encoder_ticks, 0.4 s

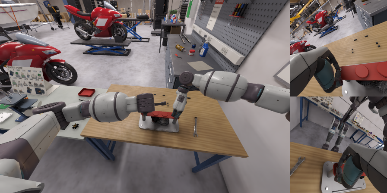R joints 94 43 -95 97 117 -88 -105, 566 -156 115, 0 0 -100, -91 42 0, 0, tips 24 43 132, 27 71 135, 9 54 88. L joints 70 38 -76 126 26 -108 99, 569 74 115, 1 0 -100, -91 -43 -1, 0, tips 24 -41 133, 27 -69 135, 9 -55 89. Torso joints 531. Base. Camera 156 10 671, 71 9 -70, 12 -99 0
3120,2542,970,3146,3374,1052,850,0,24,43,132,27,71,135,9,54,88,2847,2476,1188,3485,2342,819,3176,0,24,-41,133,27,-69,135,9,-55,89,531,0,0,2048

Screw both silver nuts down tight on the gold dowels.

3105,2650,976,3229,3357,1322,1213,0,25,51,129,29,62,131,9,55,82,2897,2604,1146,3502,2430,1206,2782,0,25,-47,131,28,-62,132,9,-55,84,531,0,0,2048
